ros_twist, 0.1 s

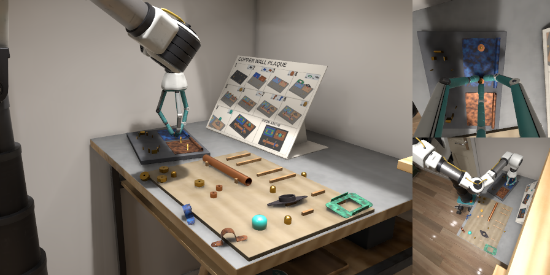R 580 21 35, 0 0 -100, 53 -85 0, 12, tips 0 -12 199, 10 6 200, -11 6 200. Base. Camera -274 -927 406, 69 66 -29, 69 -73 -1

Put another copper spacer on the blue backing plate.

twist: {linear: {x: 0.000, y: 0.000, z: 0.000}, angular: {x: 0.00, y: 0.00, z: 0.00}}
gripper: {position: 0.013}
thumb: {thumb_x: 0.000, thumb_y: 0.000, thumb_z: 0.000}
index: {index_x: 0.005, index_y: 0.013, index_z: 0.004}
middle: {middle_x: -0.005, middle_y: 0.013, middle_z: 0.005}
cmd_vel: {linear: {x: 0.000, y: 0.000}, angular: {z: 0.00}}
